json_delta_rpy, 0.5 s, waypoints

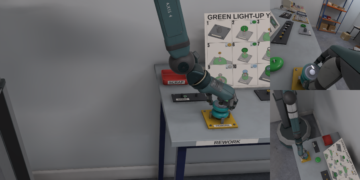R 675 -77 64, 27 31 -91, 79 -62 2, 33, tips 16 12 124, 15 77 125, 6 43 71. Camera 263 -808 627, 14 83 -53, 98 -17 -2

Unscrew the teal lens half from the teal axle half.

{"arm": {"position": {"x": 1.1, "y": 3.4, "z": 0.7}, "rotation": {"roll": -33.3, "pitch": 23.8, "yaw": 42.8}, "grip": 0.20, "thumb": {"thumb_x": -0.3, "thumb_y": 14.8, "thumb_z": -1.7}, "index": {"index_x": 1.8, "index_y": -13.3, "index_z": -1.8}, "middle": {"middle_x": 0.0, "middle_y": 0.1, "middle_z": -5.9}}}
